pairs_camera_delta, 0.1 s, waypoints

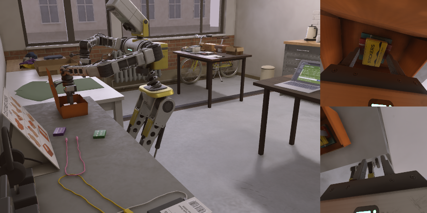R -533 -217 1953, -10 96 25, -38 -27 88, 40. L -553 -16 1731, 2 95 31, -46 -27 85, 78. Base. Camera 563, -2 -95 -31

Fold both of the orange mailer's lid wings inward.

R: position x=-30 y=-9 z=-35 rotation rx=-0.3 ry=+15.0 rz=+1.0 | L: position x=+9 y=-19 z=-38 rotation rx=+2.6 ry=+9.7 rz=+7.1 | base forward=+0 left=+0 turn_left=+0.0
